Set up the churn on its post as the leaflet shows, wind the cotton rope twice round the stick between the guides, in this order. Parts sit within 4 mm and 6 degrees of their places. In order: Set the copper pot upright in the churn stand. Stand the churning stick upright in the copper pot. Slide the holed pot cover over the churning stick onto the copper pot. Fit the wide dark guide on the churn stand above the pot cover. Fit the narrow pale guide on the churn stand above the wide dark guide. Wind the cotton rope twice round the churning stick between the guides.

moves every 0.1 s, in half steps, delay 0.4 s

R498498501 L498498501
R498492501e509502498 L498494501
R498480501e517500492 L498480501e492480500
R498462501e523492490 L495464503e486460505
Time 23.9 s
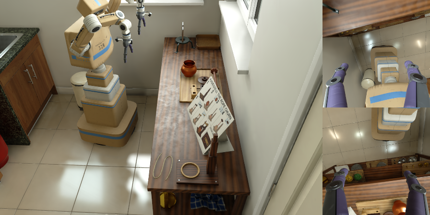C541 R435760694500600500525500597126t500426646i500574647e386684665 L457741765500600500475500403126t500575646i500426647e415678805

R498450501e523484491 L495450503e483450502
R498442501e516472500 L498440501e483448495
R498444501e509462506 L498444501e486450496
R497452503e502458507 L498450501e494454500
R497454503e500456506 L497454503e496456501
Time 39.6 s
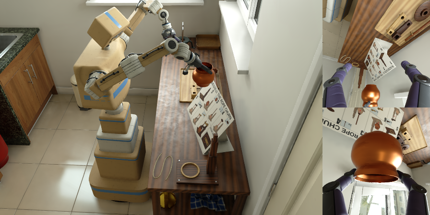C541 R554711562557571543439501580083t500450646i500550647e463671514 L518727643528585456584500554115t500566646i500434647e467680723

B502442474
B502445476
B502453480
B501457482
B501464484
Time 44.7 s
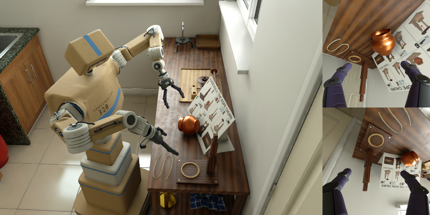C541 R504747466558577525461500592115t500434646i500565647e419682417 L516767565542581460570500571114t500565646i500434647e487697645

R426440475495504511500 L499524504
R450460485
R478482496499500504500
hold
hold
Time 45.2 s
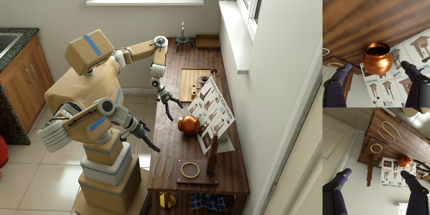C541 R484732459553583520465500594115t500434646i500565647e401676414 L518791567553579469550500586114t500565646i500434647e494711637

hold
hold
R498494501
R498494501
hold
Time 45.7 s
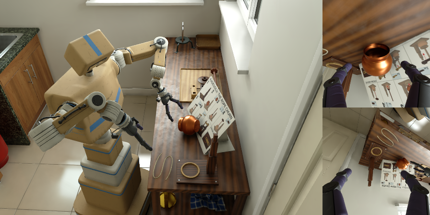C541 R478727457550585518466500594115t500434646i500565647e397674414 L519792567553579469550500587114t500565646i500434647e494712637

hold
L515528491
L531558483e505542489
L536566482
L533556484501502498500
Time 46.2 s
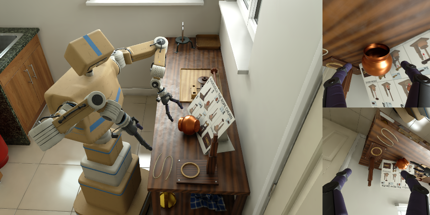C541 R477727457550585518466500594115t500434646i500565647e397674414 L519791567553579469550500587114t500565646i500434647e494712638

L529548485
L524538486
L515524489
hold
hold
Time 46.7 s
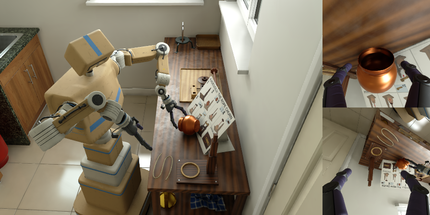C541 R477727457550585518466500594115t500434646i500565647e397674414 L526805563553579470550499586114t500565646i500434647e495720635

Lt500495500i500505500
hold
Li500505500
Lt500498500i500505500
Li500505500
Lt500498500i500505500
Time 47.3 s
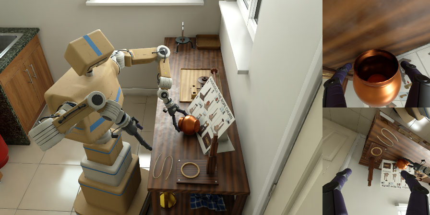C541 R477727457550585518466500594115t500434646i500565647e397674414 L529809562553579469551499586112t500564646i500436647e496724633

Lt500497500i500505500
Lt500497500i500505500
Lt500497500i500505500
Lt500497500i500505500
Lt500496500i500505500
Lt500496500i500501500
Lt500496500i500499500
Li500509500
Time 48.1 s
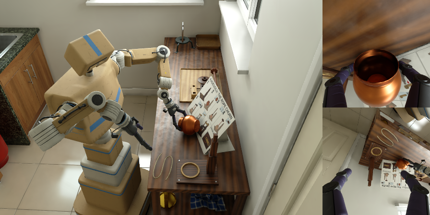C541 R477727457550585518466500594115t500434646i500565647e397674414 L529809562553579469551499586092t500556646i500448646e496724633

Lt500485500i500527498
Lt500474498i500542492
Lt500470497i500544490
Lt500468496i500545489
hold
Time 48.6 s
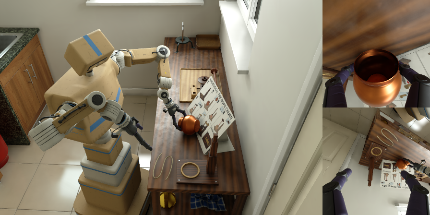C541 R477727457550585518466500594115t500434646i500565647e397674414 L529809562553579469551499586086t500552646i500450646e496724633

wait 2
L500480500
L500464500
L498452499
L498444499
L498434501e502454499
L498424501
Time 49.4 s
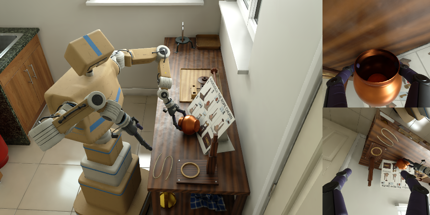C541 R477727457550585518466500594115t500434646i500565647e397674414 L529808562553579469551499586082t500551646i500453646e496723633

L498416499
L498416499
L498418499
L500424500
L500450500
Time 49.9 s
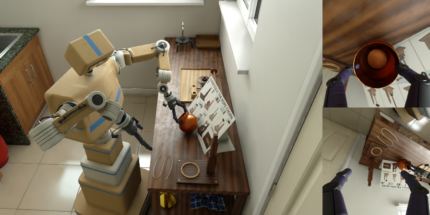C541 R477727457550585518466500594115t500434646i500565647e397674414 L529795562553579469551500586082t500551646i500452646e496714634

L498476499
hold
L498494499
hold
hold
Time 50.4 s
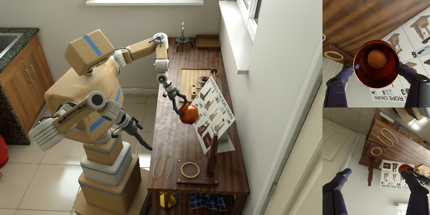C541 R477727457550585518466500594115t500434646i500565647e397674414 L529777562553579469551500586082t500551646i500452646e494703634

hold
L498494499
hold
hold
L498494501499500498500
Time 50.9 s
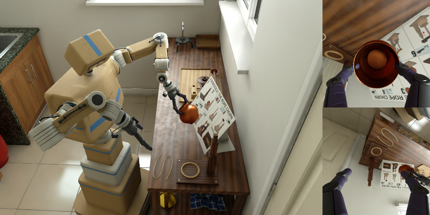C541 R477727457550585518466500594115t500434646i500565647e397674414 L529777562553579469551500586082t500551646i500452646e494703634

hold
R498498501500490500500 L500494500501510502500
R498498501500472500500 L506490500506526508500e492498516
R500498500500458500500 L513486499510540511500e488494522
R501498498500452500500 L515484498512548511500
R501498498500452500500e510504501 L513484497512548511500
R500496500500452500500 L513484497512548511500
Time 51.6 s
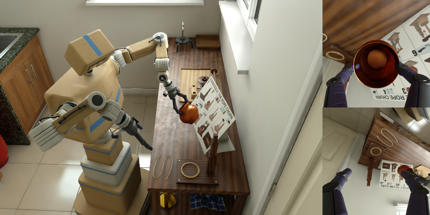C541 R477727457549585521461500592115t500434646i500565647e397674414 L529777561551580468554500584082t500551646i500452646e494703635

R498496499500462500500 L513486497512546509500
L511488497514546508500
L509488498517546505500
L509488498517546505500
L509488498517544505500
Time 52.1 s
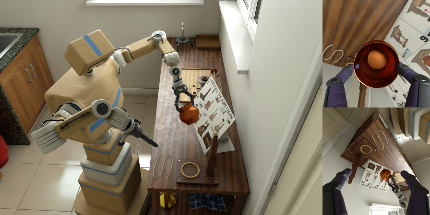C541 R478726457536585538427500569115t500434646i500565647e398676413 L533774561526588461584500555082t500551646i500452646e493701637

L509490496517546505500
L507490498518546501500e510474422
L505490497517546498500e506476423
L505488497517546496500e502478420
L505490497517546496500e498482419
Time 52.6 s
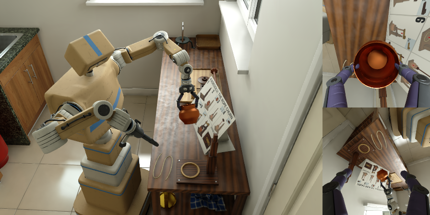C541 R478727457535585540425500566115t500434646i500565647e399676413 L535773560506595468599500517082t500551646i500452646e496696626

L507490498518546494500e494484418
L507492498516546494500e495496422
L504490499517546492500
L502492499517546492500
L502492499515546489500
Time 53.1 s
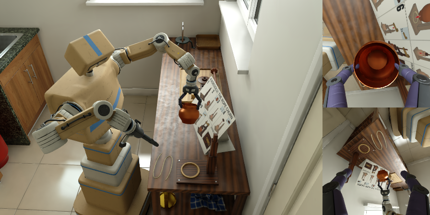C541 R478727457535585540425500566115t500434646i500565647e399676413 L537772559496599484597500476082t500551646i500452646e497690607

L502492499516546488500e492500459
L502492501514546487500e493498469
L502492501514546487500
L500492500512546487500
L500492500510546484500e497492503
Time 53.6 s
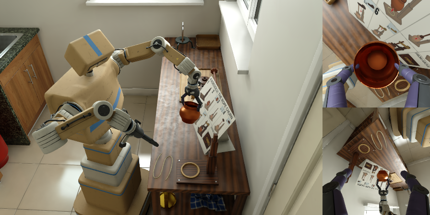C541 R478727457535585540425500566115t500434646i500565647e399676413 L539771559499600499579500439082t500551646i500452646e495688592

L499492502508546484500
L501492502508546484500
L501492502506546485500e501492521
L501492502506548485500e502494525
L499492502505538487500
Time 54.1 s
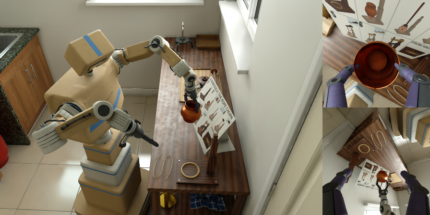C541 R477727457535585540425500566115t500434646i500565647e399676413 L541770558514599508548500412082t500551646i500452646e493685590

hold
hold
hold
hold
hold
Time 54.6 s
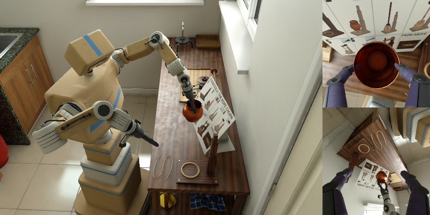C541 R478727457535585540425500566115t500434646i500565647e399676413 L542769558529596506513503401082t500551646i500452646e493682596

R499498504 L497498505
hold
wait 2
R497498503 B500499499
B502492493
B505479482
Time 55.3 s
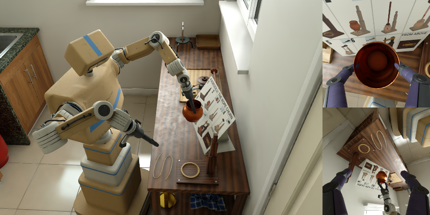C541 R478727457535585540425500566115t500434646i500565647e399676413 L542769558529596506513503401082t500551646i500452646e493682596

B508464470
B510452460
L494492492501502498500 B511444452
B512440449
B512441450
L498496506 B510448455
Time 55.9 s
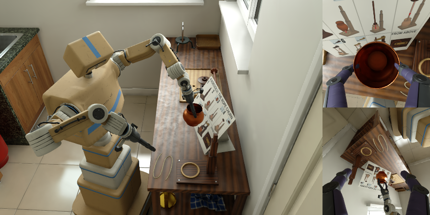C541 R473727447536585538428500569115t500434646i500565647e392676405 L542769545529596504508502400082t500551646i500452646e494682584

B509457463
B506471475
B503486489
hold
hold
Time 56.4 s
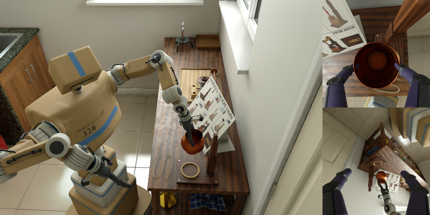C541 R451727406542585532440500580115t500434646i500565647e365676380 L535769491530595500491502400082t500551646i500452646e496682540

hold
hold
hold
hold
hold
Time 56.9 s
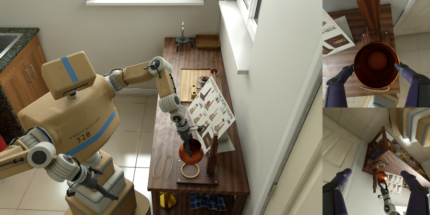C541 R445727397544585530444500583115t500434646i500565647e357676374 L533769479529596498486502401082t500551646i500452646e495682528

L498532506499500496500e516532496
L498566506500500492500e524554494
L498582506500500492500e521558489
L499574504498500493500e514548487
L497560503e510542486
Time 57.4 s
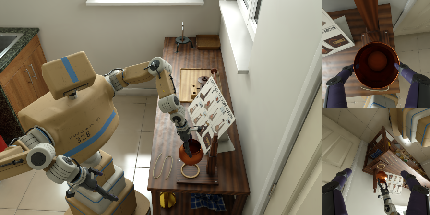C541 R444727396544585530444500583115t500434646i500565647e357676374 L532769478530596498486502401082t500551646i500452646e495682528

L497548503e511542490
L497538503e510538494
L497528503e507532496
L498514501e503522495
hold
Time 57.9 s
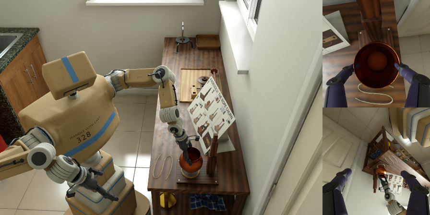C541 R444727396544585530444500583115t500434646i500565647e357676374 L532787478534594498487503401082t500551646i500452646e499694526

hold
L499500504
L499502504t500477498i500535494
Lt500492500i500512500
Lt500501500i500499500
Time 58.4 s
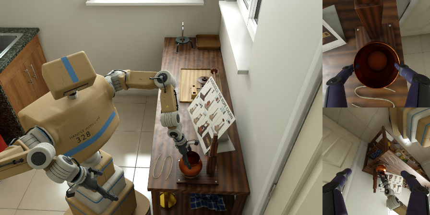C541 R444727396544585530444500583115t500434646i500565647e357676374 L532794478535594497487502401082t500550646i500452646e501700526

Lt500503500i500497500
Lt500505500i500496500
Lt500511500i500485500
Lt500511500
Lt500509500i500491500
Lt500503500
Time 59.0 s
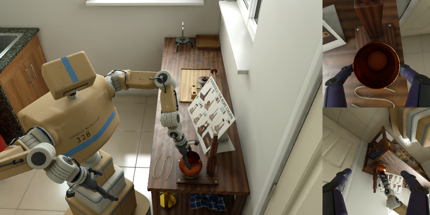C541 R444727396544585530444500583115t500434646i500565647e357676374 L532794478535594497487502401088t500554645i500449646e501700526

Lt500499500
hold
hold
L497492503t500502500i500498500
L489470503
